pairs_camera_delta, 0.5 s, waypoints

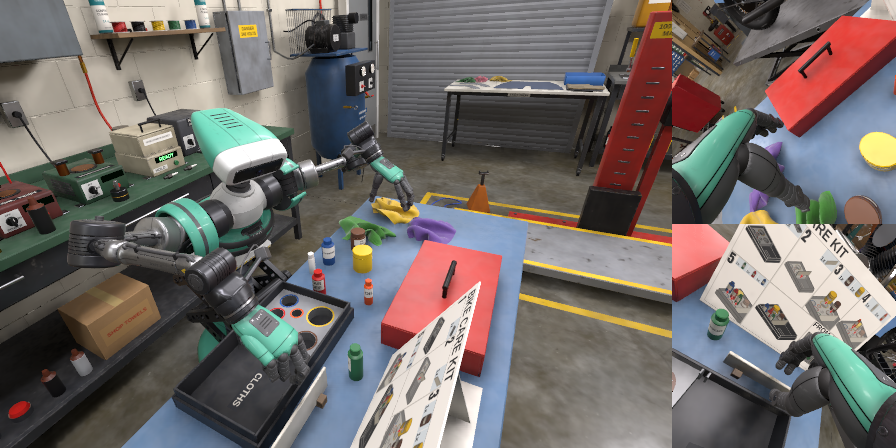R -90 256 627, 5 87 50, 88 20 -43, 28, tips 15 25 125, 24 68 125, 6 69 125, -10 40 66, -22 39 60. L 160 -65 1077, 5 87 49, -82 -24 51, 96, tips 15 12 123, 21 -106 124, 4 -106 125, -13 -107 122, -28 -104 102. Base. Camera 663, -5 -87 -49

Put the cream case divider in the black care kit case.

R: position x=+18 y=+43 z=-8 rotation rx=-0.3 ry=-0.2 rz=-0.4 grip=+1 thumb thumb_x=+0 thumb_y=-1 thumb_z=+0 index index_x=+0 index_y=+0 index_z=+1 ring ring_x=+0 ring_y=+0 ring_z=+1 little little_x=+0 little_y=+0 little_z=+0 | L: position x=+0 y=+0 z=+0 | base forward=+0 left=+0 turn_left=+0.0
